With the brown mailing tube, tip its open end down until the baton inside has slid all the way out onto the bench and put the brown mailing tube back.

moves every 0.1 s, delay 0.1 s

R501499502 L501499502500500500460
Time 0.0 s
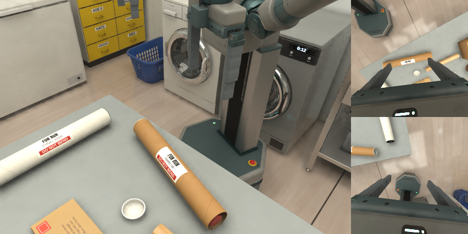C539 R462584495500600500455500589128e439554568 L521586385500600500545500411128e600531415

L500500502500502500460
L499503501500505499479
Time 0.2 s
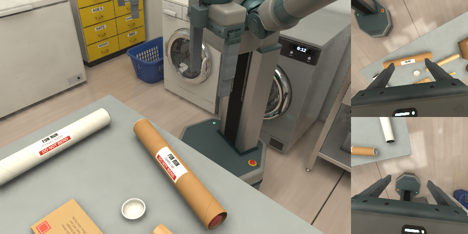C539 R462584495500600500455500589128e439554568 L521586385500600500545500411088e600531415

L496508500499510499500
L494513500499515498500
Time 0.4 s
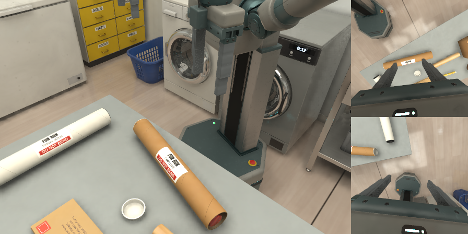C539 R463584495500600500455500589128e439554568 L521587385501600500542500409086e600532415

L492517499499520498500
L492519499499522497500
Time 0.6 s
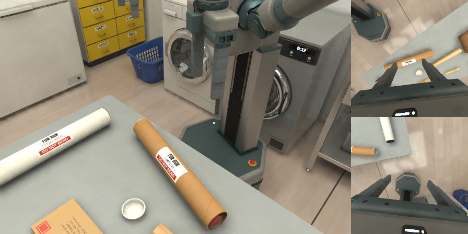C539 R463584495500600500455500589128e439554567 L519590384502600499533499405086e599532414

L491519499499523497500
L492519499499523497500
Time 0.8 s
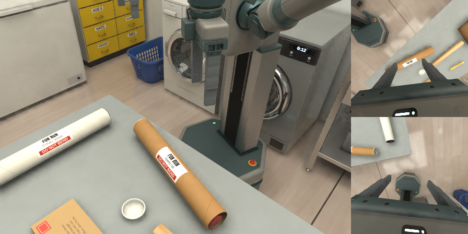C539 R462584495500600500455500589128e439554567 L517594384504600498515498401086e595534412

L491519499499523498500
L491520499499523498500
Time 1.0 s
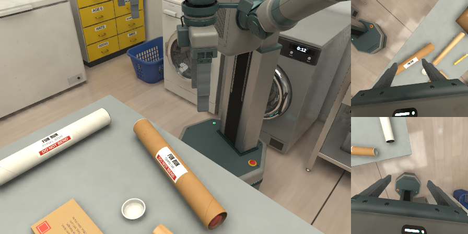C539 R462584495500600500455500589128e439554567 L516598383506600497501497400086e593536411

L491520499499523498500
L491520499499523497500
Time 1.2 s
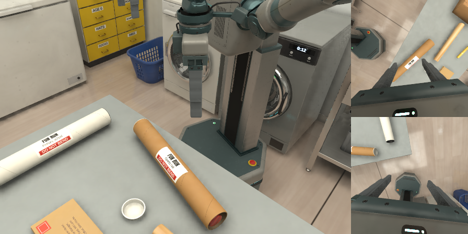C539 R463584495500600500455500589128e439554568 L514602383507600496486497401086e592537410

L491519499499524497500
L491520499499524497500
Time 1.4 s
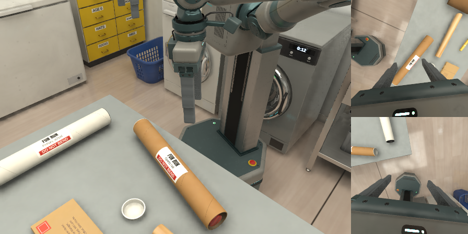C539 R463584495500600500455500589128e439554568 L513605382508600495475497403086e590538410

L491521499499523498500
L491522498499523498500
